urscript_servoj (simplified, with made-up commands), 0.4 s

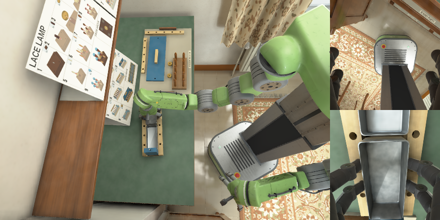R joints 28 21 17 72 127 140 124, 537 -425 63, 0 1 -100, 91 -42 0, 56, tips 19 -37 146, 18 36 146, -18 36 146, -18 -36 146. L joints -16 -55 95 80 105 164 -149, 373 119 177, 0 0 -100, 0 -100 0, 126, tips 18 74 147, 18 -74 147, -18 -74 147, -18 74 147. Torso joints 753. Base. Camera 559 -8 1213, -9 -33 -94, -88 46 -8
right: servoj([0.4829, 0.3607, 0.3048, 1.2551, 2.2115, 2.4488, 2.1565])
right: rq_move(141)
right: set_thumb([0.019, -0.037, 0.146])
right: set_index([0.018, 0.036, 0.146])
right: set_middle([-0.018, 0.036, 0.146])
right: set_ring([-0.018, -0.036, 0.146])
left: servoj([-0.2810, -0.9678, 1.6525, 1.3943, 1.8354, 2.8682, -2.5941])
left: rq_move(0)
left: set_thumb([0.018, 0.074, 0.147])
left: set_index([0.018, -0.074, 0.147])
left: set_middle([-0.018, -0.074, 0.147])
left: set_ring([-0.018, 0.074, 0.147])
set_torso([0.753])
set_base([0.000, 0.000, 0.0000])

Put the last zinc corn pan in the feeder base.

right: servoj([0.4863, 0.3628, 0.2824, 1.2565, 2.2412, 2.4084, 2.1827])
right: rq_move(172)
right: set_thumb([0.019, -0.021, 0.143])
right: set_index([0.018, 0.012, 0.141])
right: set_middle([-0.018, 0.012, 0.141])
right: set_ring([-0.018, -0.012, 0.141])
left: servoj([-0.2819, -0.9694, 1.6528, 1.3956, 1.8349, 2.8684, -2.5937])
